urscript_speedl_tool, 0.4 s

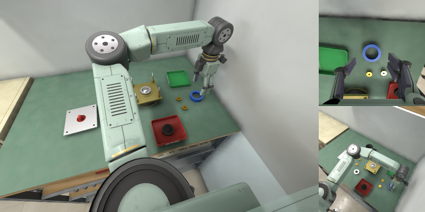R 197 429 464, 0 100 0, 30 0 -95, 83. Base. Head -15 52. Camera 519, 0 79 62, 100 0 0

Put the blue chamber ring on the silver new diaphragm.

speedl(in_tool([-0.002, 0.000, 0.079, 0.00, 0.00, 0.00]), a=5)
rq_move(79)
set_base([0.000, 0.000, 0.000])
set_head([0.00, 0.00])
